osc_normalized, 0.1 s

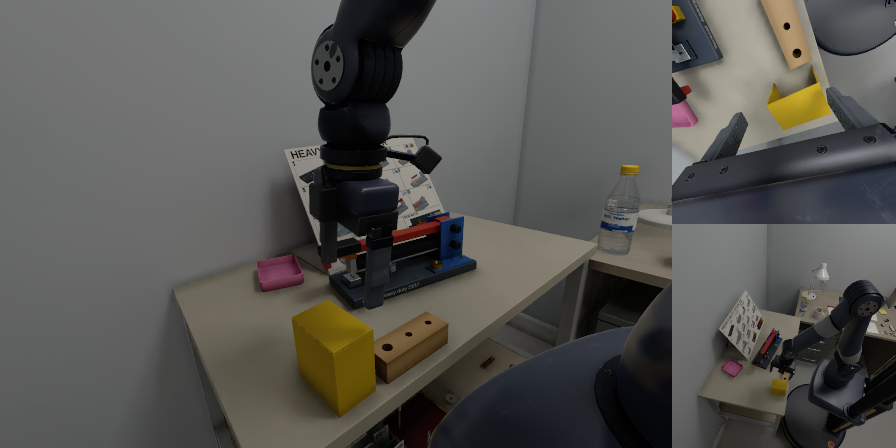R 344 146 142, 8 7 -99, -99 -11 -8, 100. Camera 23 268 318, 90 -31 -31, -35 -93 -8

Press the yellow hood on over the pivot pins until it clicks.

[-0.017, 0.054, -0.052, -0.035, 0.024, 0.061, -0.82]
